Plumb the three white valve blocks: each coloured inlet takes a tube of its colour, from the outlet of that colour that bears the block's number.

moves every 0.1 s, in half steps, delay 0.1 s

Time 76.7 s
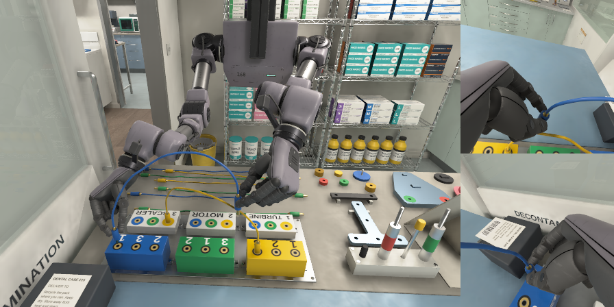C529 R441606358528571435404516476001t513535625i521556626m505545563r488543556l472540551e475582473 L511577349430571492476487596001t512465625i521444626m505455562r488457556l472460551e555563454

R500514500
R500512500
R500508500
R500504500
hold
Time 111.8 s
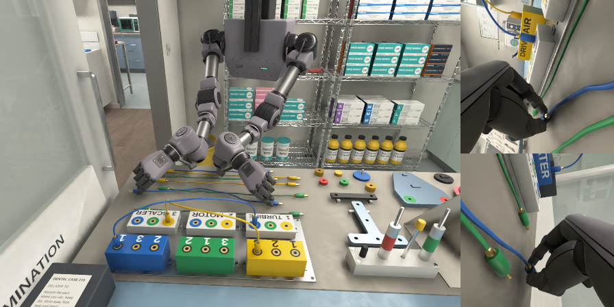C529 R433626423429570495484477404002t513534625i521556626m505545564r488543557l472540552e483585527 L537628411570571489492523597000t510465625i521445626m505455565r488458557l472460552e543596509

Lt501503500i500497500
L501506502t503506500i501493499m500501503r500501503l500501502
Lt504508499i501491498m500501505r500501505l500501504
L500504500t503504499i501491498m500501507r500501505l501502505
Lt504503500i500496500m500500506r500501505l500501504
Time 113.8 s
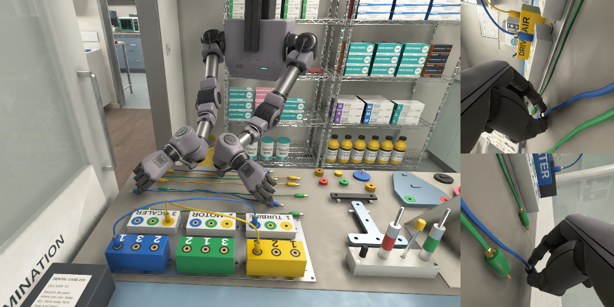C529 R433626423429570495484477404001t512534624i521556625m505545564r488543557l472540552e483585527 L537628411570571489492523597000t513465624i521442626m505457572r489460564l473462557e543597509

hold
Lm500500497r500500497l500500498
Lt502492498i499509497m500500497r500499497l500500498
R498490501498500494500 L500496500502500506500t502487496i499513495m500500497
R501478502498500486500 L501484502501500512500t503484495i499516493m500500497r500499498l500499498
R502458501498500471500 L498466501502500522500t503486496i499514494r500499498l500499498
R506444500499500457500t503509497 L494454500503500534500t503491498i499509497m500499498
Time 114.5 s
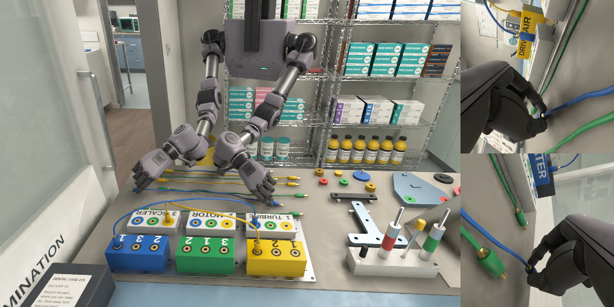C529 R433624423432573495483477404001t512534624i521556625m505545564r488543557l472540552e484585527 L537627411567573489491522597000t512464624i521443626m505456566r488459558l473462553e543597510

R508432498498502449500t503511497i499490497 L491444498503500543500t504492498i500507498r500499499l500499499
R510430499495504445500t503512496i499489496r500500499l500500499 L489444499502500545500t504490497i499509497m500499499r500499499
R508426506493510444500t503513496i499487495m500500499 L487442499502500545500t503489497i499511496l500499499
R506424515490518449500t504515495i499485494 L481442499502498545500t503487496i499513495
R499420521487528454500t504516494i499484493 L470436498502498545500t503486495i499515494m500500499
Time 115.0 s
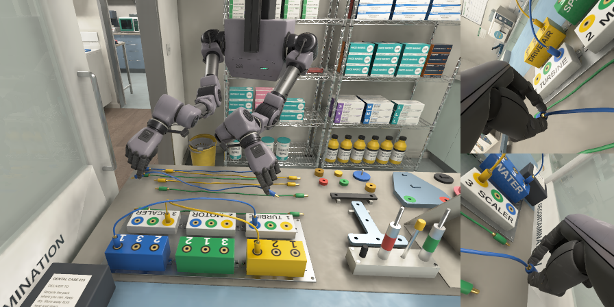C529 R436609424469595493472484405000t512535624i521556626m505545564r488543556l472540551e483581525 L534615411537592491485516597000t513464624i521443626m505455563r488457556l472460552e543597511

R495418526485538459500 L462432496502498545500t504487496i499513495
R489420530484542463500t505516495 L451430495501496543500t503492498i499508497
R489420530485544467500 L443426495501496543500t504493498i500507497
R489420530485544467500 L436424495501496543500m500500501
R491420529485544467500 L436424495501496543500r500500501l500500501
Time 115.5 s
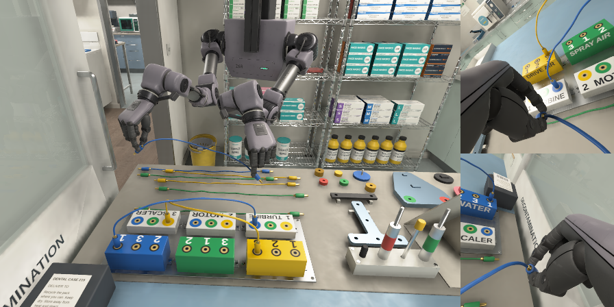C529 R436589430501599484439488422000t511536624i521556626m505545563r488543556l472540551e481579523 L521598410499600492477508597000t512464624i521443626m505455563r488457556l472460551e540591505

R492424531485542467500 L436428495503496541500
R491422534485542467500 L438428494501496541500
R491432527488538472500 L446438494502498537500
R493450521492528479500 L460454496502498529500
R499472511494516487500t507514495i499486494 L479474498500498516500
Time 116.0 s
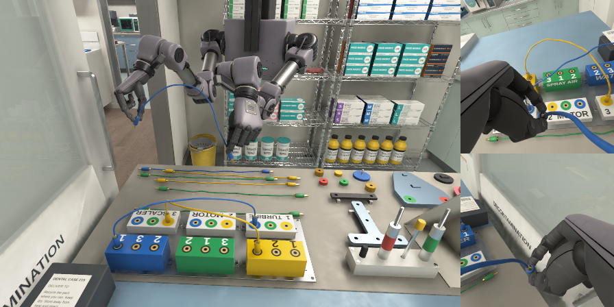C529 R435569437519592467413500450000t511536624i521556626m505545563r488543556l472540551e478574521 L504580409464593492473498596001t513465624i521443625m505455564r488457557l472460552e536581500

Rt506509498i499491497
Rt506507498i500493497
R500502500m500500501 L500500500
Rt503508498r500500501l500500501
B505501505
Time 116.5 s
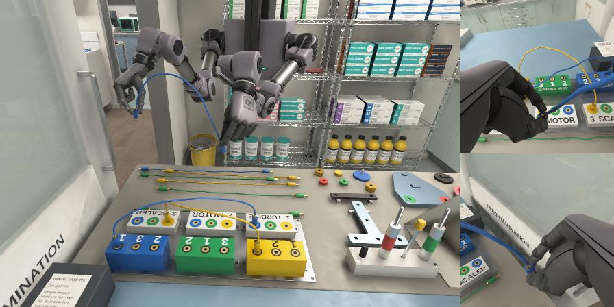C529 R435565438522590463410504456001t514535624i521557626m505545563r488543556l472540551e478573521 L501576408458590492473496596001t513465624i521443625m505455564r488457557l472460552e536580499

Lt501493498m500500501 B516505518
B532509535
R502496493500500500500 B546514551
B554517560
B554518561
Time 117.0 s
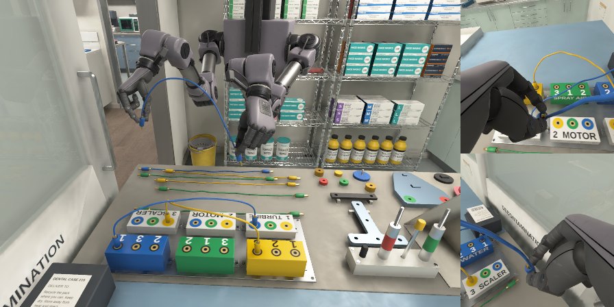C529 R446566419525590466414504449001t514535624i521557626m505545564r488543557l472540552e482573504 L515577395459590488464496593000t512465624i521443625m505455564r488457557l472460552e541580487

B549516555
B539512544
B526507529
hold
Rt501508498i499492498
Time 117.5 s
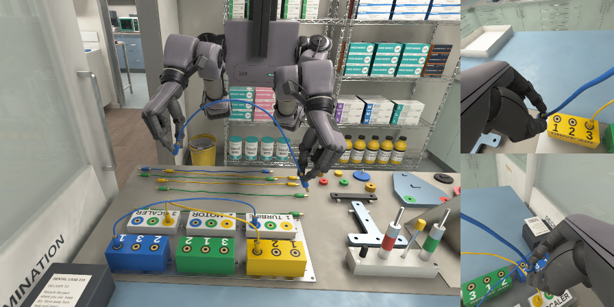C529 R475565380531591471425504434001t514535624i521557626m505545564r488543557l472540552e495573471 L547576368461590481449496586000t512465624i521443625m505455564r488457557l472460552e557580465

hold
hold
hold
hold
hold
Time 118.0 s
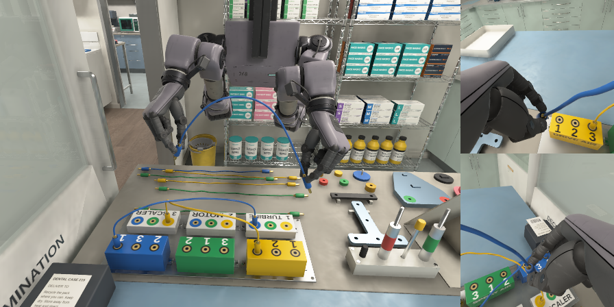C529 R475565380531590471425504434001t513535624i521557626m505545564r488543557l472540552e495573471 L547576369461590481448496586000t512465624i521443625m505455564r488457557l472460552e557580465

R489508484496508495500t502509497i499491496 L493506498499500504500t503492498i499508497
R478518466491518490500t502510497i499490496 L486512495498500509500t503491497i499509497m500500499
R465530449486530485500m500500499r500500499l500500499 L478522494496500516500r500500499l500500499
R460542436480540481500t503511497i499489496 L471526493495500518500
R457562433478542479500t504513496i499488495 L469530492493500521500m500500499
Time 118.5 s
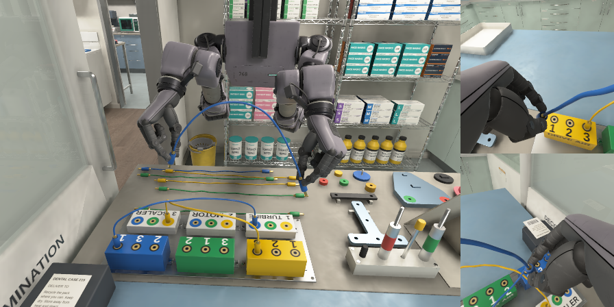C529 R472568374532587462418506443000t512535624i521556626m505545564r488543557l472540552e493573471 L545579368456588480449494586000t512464624i521443625m505455564r488457557l472460552e557581466

R460580438477542477500t504515495i499486494 L466530491494500522500
R468598451480538481500t504517494i498484493 L466530491494500522500
R478606465483532484500t505518493i499482492 L466530491495500520500
R487606476489522491500t505520493i498480491 L471528491495500520500
R493594489495512495500t506519493 L476524494495500518500
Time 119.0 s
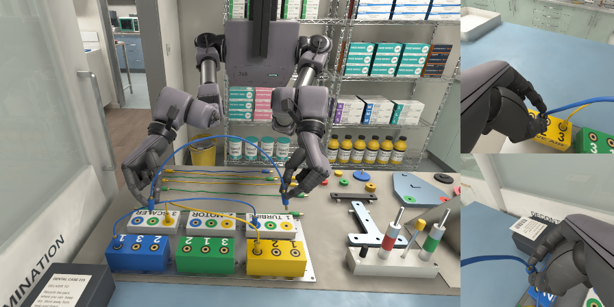C529 R463589359530573439405515471000t511536624i521556625m505545563r488543556l472540551e488576472 L536586365441577475450490586000t512464624i521443626m505455563r488457556l472460551e556586470

R497566497498504499500 L482516495495500512500
R500544500t506513496i499486494 L487510497498500507500
R500518500t505508498i499491497r500500499 L493506498
hold
Rt505509498
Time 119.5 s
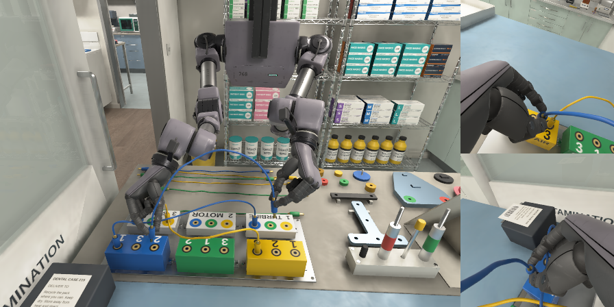C529 R462604357528571435404516476000t511536624i521556626m505545563r488543556l472540551e488580474 L531590364434570473451487586000t512464624i521443625m505455563r488457556l472460551e556588472

R500500500
hold
R500502500
R502506499
R502512499
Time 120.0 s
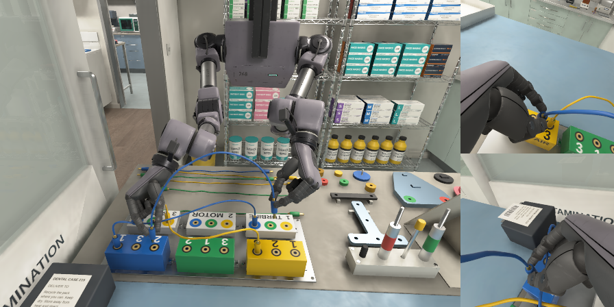C529 R462604357528571435404516476000t512535624i521556626m505545563r488543555l472540551e488580474 L531590364434571473451487586000t512464624i521443625m505455563r488457556l472460551e556588472

R502516499
R500516500
R500512500
R500512500
R500510500
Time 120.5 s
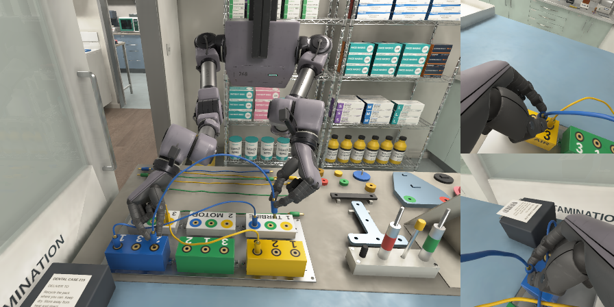C529 R462607357528571435404516476001t512535624i521556626m505545563r488543555l472540551e488581474 L531590364434571473451487586000t512464624i521443625m505455563r488457556l472460551e556588472

R500506500
hold
R500502500
hold
hold
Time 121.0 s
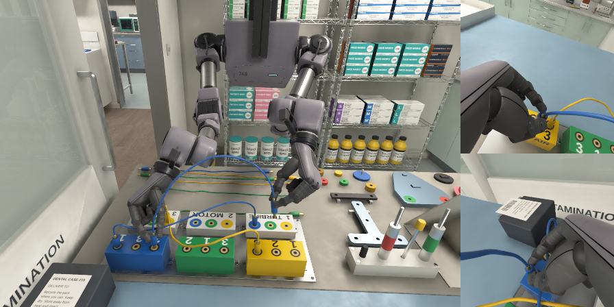C529 R462609357528571435404516476001t512535624i521556626m505545563r488543555l472540551e488581474 L531590364434571473451487586000t512464624i521443625m505455563r488457556l472460551e556588472

R498506501t504512497i499488496
R498510501t504513496i499487495
R498514501t504515495i499485494
R499518502t504518494i499483492
R499520504t504520493i498481491
R499524504t504523492i498479490
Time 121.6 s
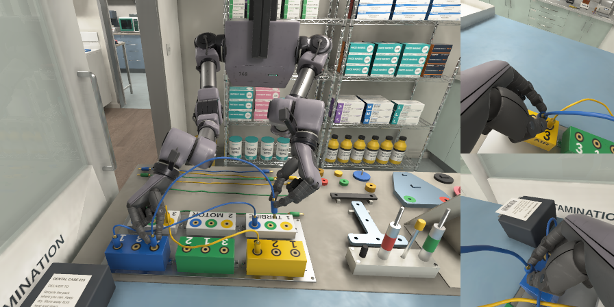C529 R462610357528570435404516476000t513535624i521555626m505545563r488543555l472540551e487581475 L531589364434571473451487586000t512464624i521443625m505455563r488457556l472460551e556588472

R499528504t504525490i498477488
R499524504t505528489i498474487
R502524506
Ri498475487
hold
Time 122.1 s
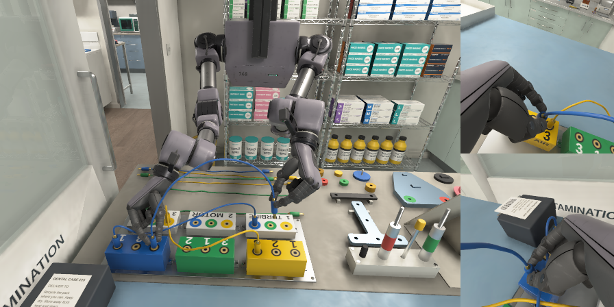C529 R462611357528570434404516476000t513534624i521554626m505545563r488543555l472540551e487582475 L531589364434570473451487586000t512464624i521443625m505455563r488457556l472460551e556588472

hold
R501516504t505525490i498478489m500500501r500500501
R501508502t503513495i499490495m500499505r500498505l500499503
R502500499t503500499i501504499m500498508r500499507l500499506
R502494499t503495500i501509500m500500506r500498509l501498508 L501500502
R501486498501500502500t503494500i501510500m500500506
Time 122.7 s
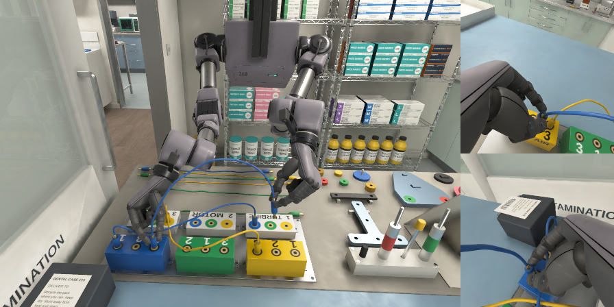C529 R462611357529570435404516476000t513534624i521555625m505544566r488542558l472539552e487581474 L531590364434571473451487586000t512464624i521443625m505455563r488457556l472460551e556588472

R501480498499500502500t502494500i501508500m500500504r500499504
R501480498t500498500i501506500
R501484498499500502500
R501488498i500502501m500500501
hold
